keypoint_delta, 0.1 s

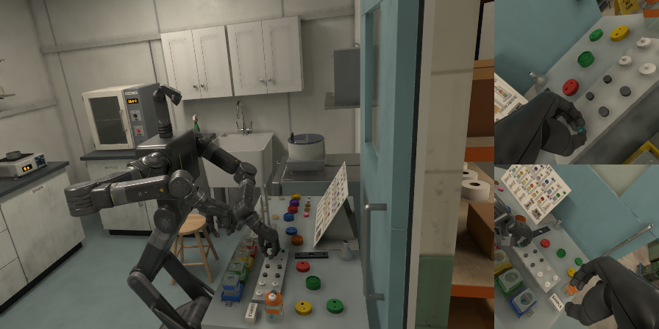R -143 566 1015, 0 100 0, 99 0 12, 27, tips 15 26 125, 23 67 126, 7 68 125, -10 40 66, -21 39 59. L 8 829 1252, 0 100 0, -92 0 39, 8, tips 15 -34 125, 24 -58 125, 7 -58 126, -10 -40 63, -21 -39 57. Base. Camera 867, -3 32 95, 99 10 0

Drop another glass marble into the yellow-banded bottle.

R500500500t500500500m500500500r500500500l500500500 L493468500508499495492499500t500493498i499503499m500504498r500500498l500500498 B500500500
